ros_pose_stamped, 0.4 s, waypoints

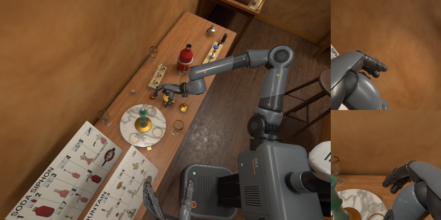R 522 -383 180, 40 40 -82, 75 -65 5, 71, tips 17 3 124, 28 91 125, 6 90 125, -13 41 66. L 475 56 496, 20 -98 7, -98 -20 -2, 96, tips 17 13 122, 29 -106 123, 6 -107 125, -18 -107 121. Base. Camera 537 85 1012, -5 -44 -90, -99 -10 10
right_pose: {position: {x: 0.5217, y: -0.3831, z: 0.1804}, orientation: {x: -0.865, y: -0.403, z: -0.281, w: 0.102}}
right_gripper: {position: 0.0707}
right_thumb: {thumb_x: 0.0167, thumb_y: 0.0034, thumb_z: 0.1242}
right_index: {index_x: 0.0276, index_y: 0.0908, index_z: 0.1253}
right_middle: {middle_x: 0.0056, middle_y: 0.0903, middle_z: 0.1250}
right_ring: {ring_x: -0.0131, ring_y: 0.0406, ring_z: 0.0663}
left_pose: {position: {x: 0.4751, y: 0.0559, z: 0.4963}, orientation: {x: 0.524, y: -0.437, z: 0.570, w: 0.458}}
left_gripper: {position: 0.0960}
left_thumb: {thumb_x: 0.0168, thumb_y: 0.0126, thumb_z: 0.1220}
left_index: {index_x: 0.0291, index_y: -0.1060, index_z: 0.1235}
left_middle: {middle_x: 0.0056, middle_y: -0.1069, middle_z: 0.1246}
left_ring: {ring_x: -0.0180, ring_y: -0.1070, ring_z: 0.1210}
base: {forward: 0.0000, left: 0.0000, turn_left: 0.000}

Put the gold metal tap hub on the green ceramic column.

right_pose: {position: {x: 0.4364, y: -0.4572, z: 0.1175}, orientation: {x: -0.925, y: -0.182, z: -0.329, w: 0.059}}
right_gripper: {position: 0.0960}
right_thumb: {thumb_x: 0.0166, thumb_y: -0.0123, thumb_z: 0.1227}
right_index: {index_x: 0.0294, index_y: 0.1062, index_z: 0.1232}
right_middle: {middle_x: 0.0056, middle_y: 0.1063, middle_z: 0.1250}
right_ring: {ring_x: -0.0134, ring_y: 0.0408, ring_z: 0.0658}
left_pose: {position: {x: 0.4763, y: 0.0544, z: 0.4960}, orientation: {x: 0.525, y: -0.437, z: 0.569, w: 0.458}}
